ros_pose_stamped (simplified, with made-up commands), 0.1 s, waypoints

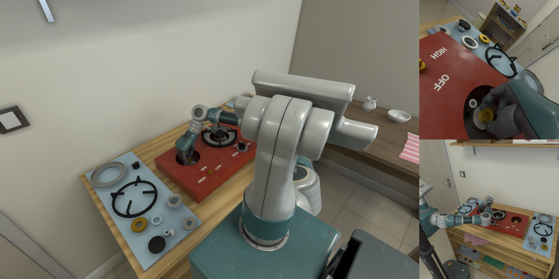R 555 -229 905, 0 2 -100, 6 100 2, 2, tips 2 35 124, 28 58 125, 6 45 69, -10 42 61, -22 40 55. Base. Camera -24 183 1558, 57 -55 -61, -71 -70 -4
pose: {position: {x: 0.5549, y: -0.2292, z: 0.9048}, orientation: {x: -0.032, y: -0.999, z: -0.008, w: 0.002}}
gripper: {position: 0.0017}
thumb: {thumb_x: 0.0018, thumb_y: 0.0346, thumb_z: 0.1240}
index: {index_x: 0.0279, index_y: 0.0579, index_z: 0.1247}
middle: {middle_x: 0.0065, middle_y: 0.0447, middle_z: 0.0687}
ring: {ring_x: -0.0099, ring_y: 0.0417, ring_z: 0.0611}
little: {little_x: -0.0215, little_y: 0.0404, little_z: 0.0554}
base: {forward: 0.0000, left: 0.0000, turn_left: 0.000}

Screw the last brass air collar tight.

pose: {position: {x: 0.5546, y: -0.2282, z: 0.9058}, orientation: {x: -0.032, y: -0.999, z: -0.008, w: 0.002}}
gripper: {position: 0.0000}
thumb: {thumb_x: 0.0147, thumb_y: 0.0421, thumb_z: 0.1227}
index: {index_x: 0.0222, index_y: 0.0501, index_z: 0.1218}
middle: {middle_x: 0.0065, middle_y: 0.0448, middle_z: 0.0688}
ring: {ring_x: -0.0100, ring_y: 0.0417, ring_z: 0.0615}
little: {little_x: -0.0210, little_y: 0.0404, little_z: 0.0545}
base: {forward: 0.0001, left: 0.0000, turn_left: 0.001}
